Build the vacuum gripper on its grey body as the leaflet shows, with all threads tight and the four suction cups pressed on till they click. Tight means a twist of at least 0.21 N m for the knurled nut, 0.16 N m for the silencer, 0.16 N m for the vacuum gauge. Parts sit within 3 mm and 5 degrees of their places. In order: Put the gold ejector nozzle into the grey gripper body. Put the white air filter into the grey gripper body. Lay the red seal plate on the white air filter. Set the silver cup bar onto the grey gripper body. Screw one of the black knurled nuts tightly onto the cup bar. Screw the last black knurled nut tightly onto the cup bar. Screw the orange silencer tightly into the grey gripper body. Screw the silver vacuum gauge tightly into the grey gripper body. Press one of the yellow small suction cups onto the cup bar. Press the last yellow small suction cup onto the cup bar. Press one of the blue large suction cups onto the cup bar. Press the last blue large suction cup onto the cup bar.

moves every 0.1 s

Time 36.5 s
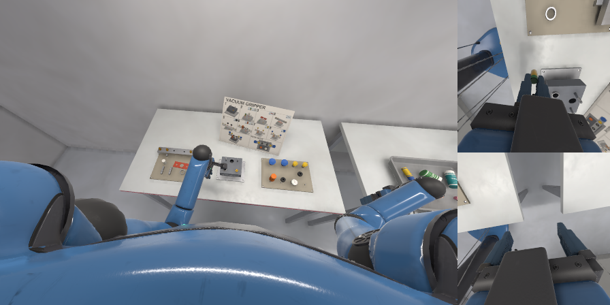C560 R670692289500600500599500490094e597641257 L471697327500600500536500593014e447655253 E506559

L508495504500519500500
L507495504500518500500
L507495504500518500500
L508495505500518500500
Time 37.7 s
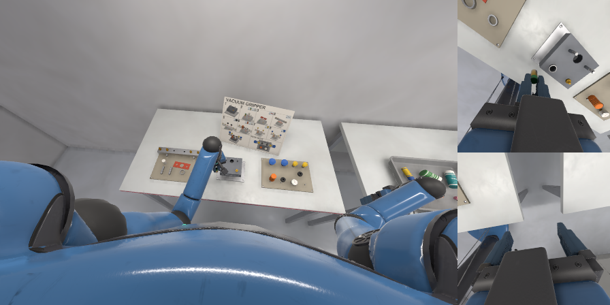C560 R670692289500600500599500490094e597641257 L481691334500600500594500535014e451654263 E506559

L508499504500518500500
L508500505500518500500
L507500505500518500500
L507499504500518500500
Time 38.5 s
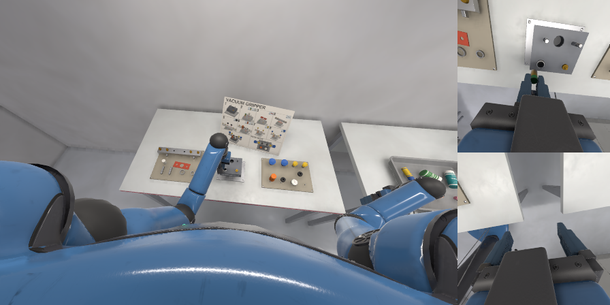C560 R670692289500600500599500490094e597641257 L488691338500600500598500480014e455653268 E506559

L507499504500518499500
L507499505500517499500
L506501504500515500500
L505503503500513500500
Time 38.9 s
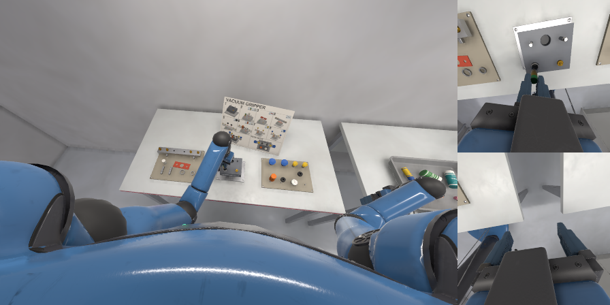C560 R670692289500600500599500490094e597641257 L491691339500600500591499458014e456652271 E506559

L503505502500508500500
L501506500
L500504500
L500502500
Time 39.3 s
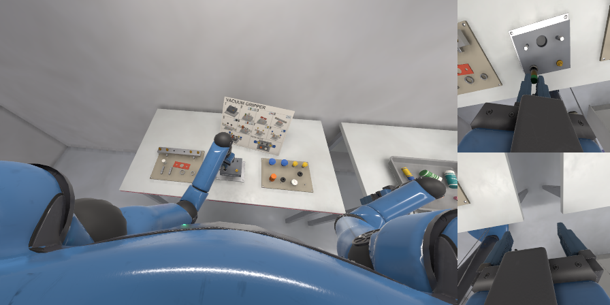C560 R670692289500600500599500490094e597641257 L492694340500600500586500449014e456652271 E506559

hold
hold
hold
L499504499
L498508499
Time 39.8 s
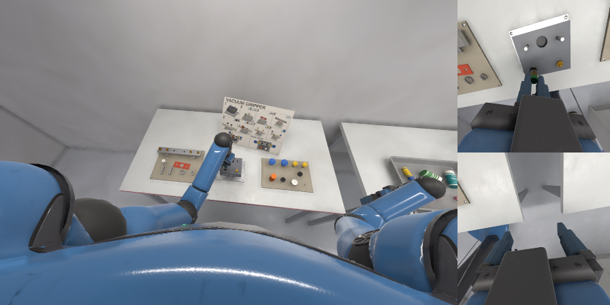C560 R670692289500600500599500490094e597641257 L492695340500600500586500449014e456652271 E506559

L498508499
L499506499501501500500
L499505499
L500505500500500500500
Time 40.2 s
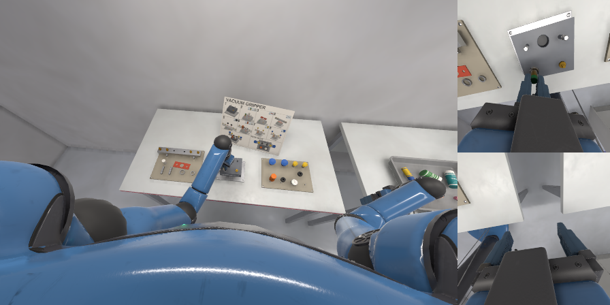C560 R670692289500600500599500490094e597641257 L492698340500600500586500448014e456652269 E506559

hold
hold
hold
L499504499
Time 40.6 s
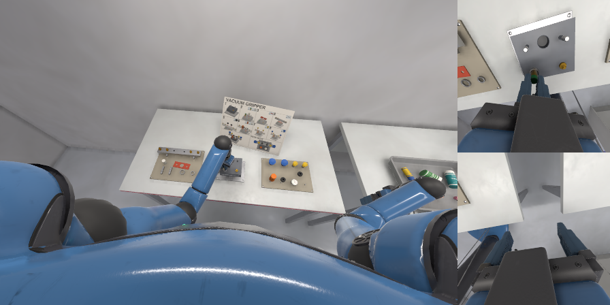C560 R670692289500600500599500490094e597641257 L492699340500600500586500449014e456652269 E506559

L499510499
L500512500
L500512500
L500509500
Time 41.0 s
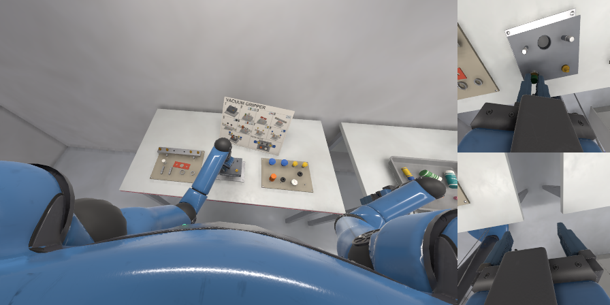C560 R670692289500600500599500490094e597641257 L492704340500600500586500449014e455653269 E506559

L500506500
hold
hold
L499501500500500500528
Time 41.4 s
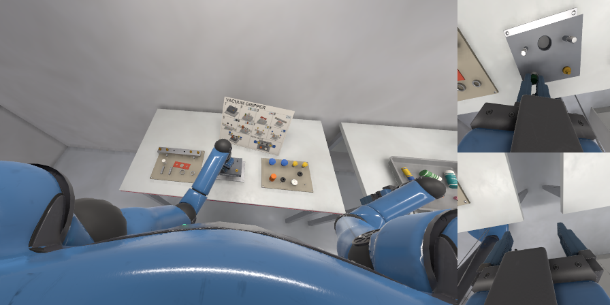C560 R670692289500600500599500490094e597641257 L492705340500600500586500449014e455653269 E506559

hold
hold
hold
hold
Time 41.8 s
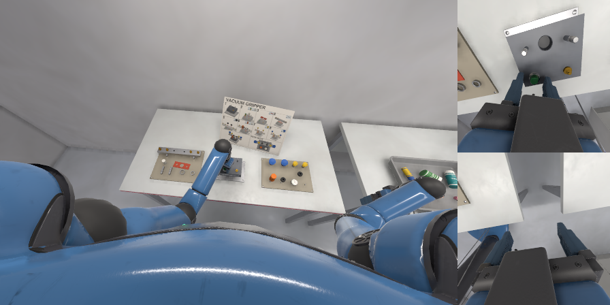C560 R670692289500600500599500490094e597641257 L491705340500600500586500449042e455653269 E506559

hold
L500497500
L499490500
L495483501
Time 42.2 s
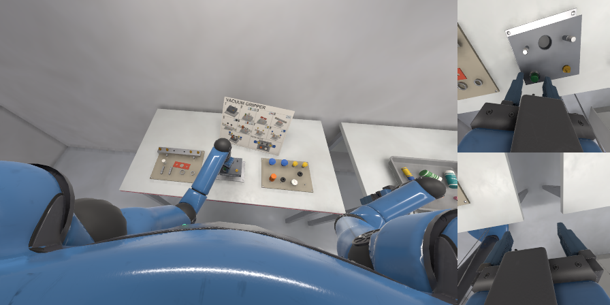C560 R670692289500600500599500490094e597641257 L491702340500600500586500449042e455653269 E506559

L478486504500503500500
L460494508500505500500
L451500510500505500500
L449502510500506500500
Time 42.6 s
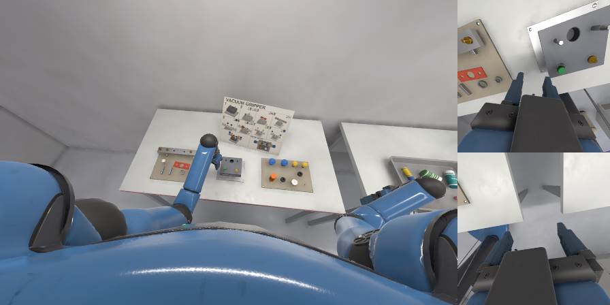C560 R670692289500600500599500490094e597641257 L474700344501600500582499443042e451653268 E506559

L450504509500506501500
L451505509500506501500
L451505510500506501500
L450505511500506501500
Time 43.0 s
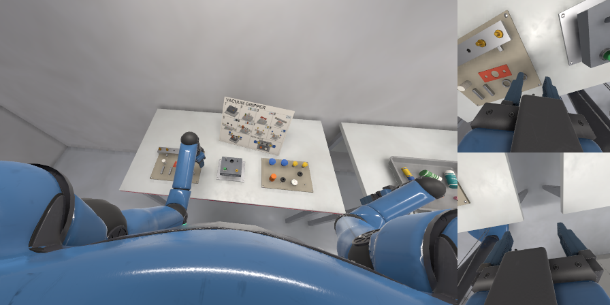C560 R670692289500600500599500490094e597641257 L452702348500600500576500435042e447653268 E506559

L450505511500506501500
L450505510500506500500
L450505510500505500500
L451505510500505501500
